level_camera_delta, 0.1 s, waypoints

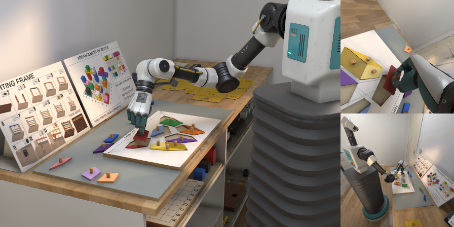R -100 619 1508, -10 99 6, -17 5 -98, 2, tips 15 35 123, 16 57 124, 7 45 63, -10 43 56, -22 42 51. Base. Camera 1567, 0 34 94, 100 0 0

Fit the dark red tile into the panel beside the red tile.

R504504534501497501498t500506498i500494498m500500500r500499500l501499500 B500500500
